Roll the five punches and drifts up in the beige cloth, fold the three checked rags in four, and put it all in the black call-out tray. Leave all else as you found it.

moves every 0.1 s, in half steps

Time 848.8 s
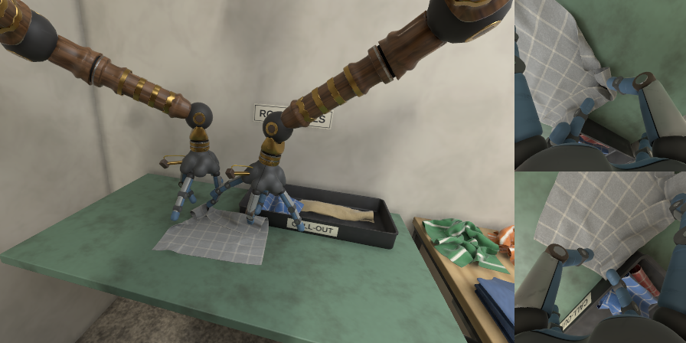C522 R502606419483598506532500595039t500471679i645500658m500529679r354500657e581473365 L456608439500600500405500532040t500529679i646500657m500470679r355500659e368491407

Lm501501500
Ri503501498
Ri504501497
R500492498500500498500i502501498 L500494498
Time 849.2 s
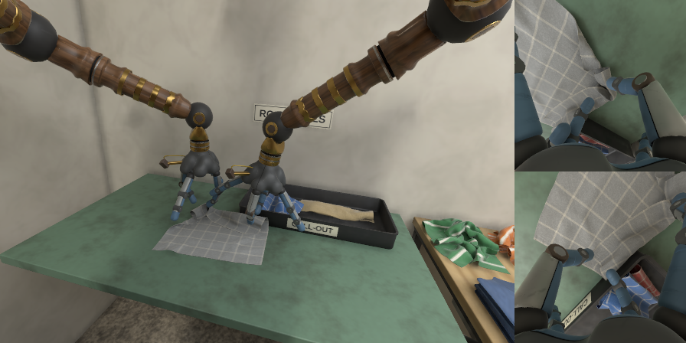C522 R502606419483598506532499595039t500471679i648500656m500529679r354500657e581473365 L456608439500600500405500532038t500529679i646500657m500471679r355500659e368491407

R500484498500496496500i500501500 L500486496
R500470496500492496500 L498472494500498500500
R502456492498486494500i500500501 L496458494500496500500
R505452488499482490500i498500502e489460509 L497454490e494474506
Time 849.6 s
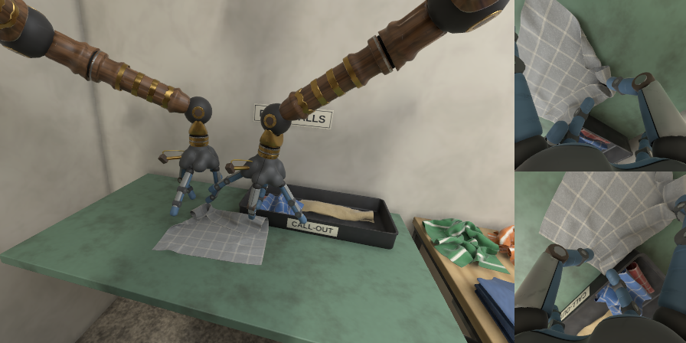C522 R502602419486599505527499596039t500471679i648501655m500529679r354500657e581468366 L456604439500600500405500531038t500529679i646500657m501471679r355500659e366489407

R507456486499478488500i498499502e485458511 L495460484500496500500m499500500e500484506
R505468482499472490500e487472509 L491472483500494502500e494486502
R505484484498470494500e494486506 L491484483500496500500
R505492484498468496500 L493492482500498500500
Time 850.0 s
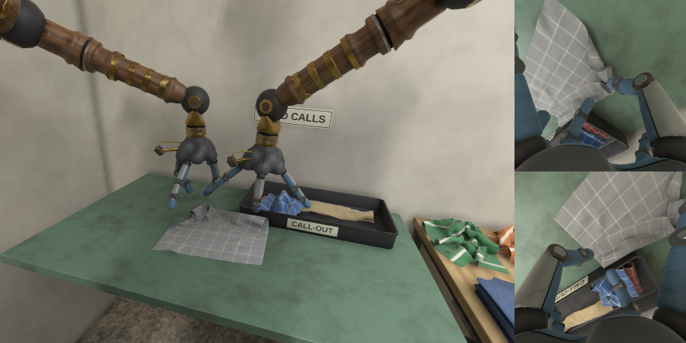C522 R504593416493600503505498600039t500471679i646500658m500529679r354500657e579460368 L454596436500600500404500527038t500529679i646500657m500471679r355500659e363484407

R505496482500468496500 L493494478500498500500
R505494478500468496500 L491494473500496500500
R505494474500468496500 L488494469500496500500
R503494474500470498500e494490504 L488494465
